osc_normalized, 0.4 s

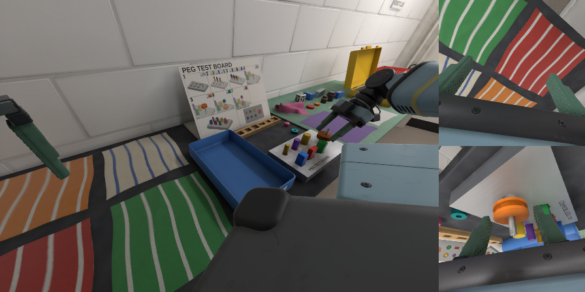R 151 -697 66, 41 40 -82, -70 71 0, 62. L 432 -2 239, 0 0 -100, 0 100 0, 110. Base. Head -54 37. Camera 198 -71 370, 46 -65 -60, -81 -58 0

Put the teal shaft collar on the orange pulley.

[0.007, -0.028, 0.252, -0.004, 0.007, 0.008, -0.13, 0.000, 0.000, 0.000, 0.000, 0.000, 0.000, -1.00, 0.000, 0.000, 0.000, 0.000, 0.000]
